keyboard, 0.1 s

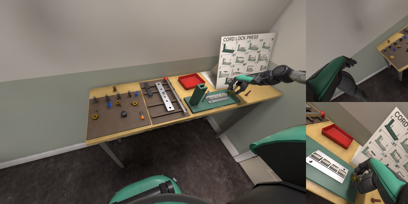R 486 435 461, -1 100 1, -28 -1 96, 12, tips 15 32 124, 24 59 125, 6 59 125, -10 42 57, -22 41 52. L -421 111 83, 0 100 0, 31 0 -95, 96, tips 15 12 123, 21 -106 124, 4 -106 125, -13 -107 122, -28 -104 102. Base. Head -18 42. Camera 481, 4 77 64, 100 -5 0

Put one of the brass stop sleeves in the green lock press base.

R> f2 x12
